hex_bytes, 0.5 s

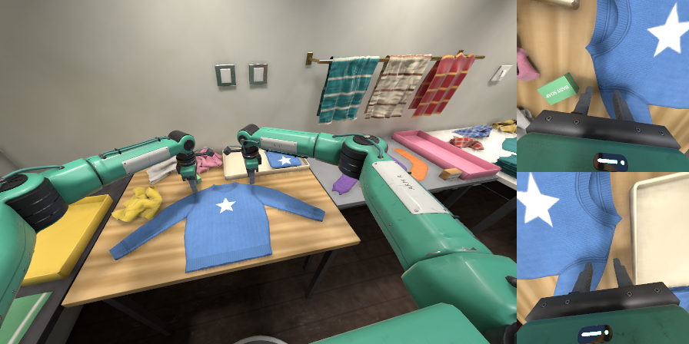R -32 504 589, 1 100 1, -20 -1 98, 40. L -271 505 542, 0 100 1, 21 1 -98, 40. Base. Head -12 38. Camera 1340, 0 62 78, 100 0 0

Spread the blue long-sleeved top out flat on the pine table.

7F97E88EC800800800A2E80B81B8E0800800800A2E800800800800800
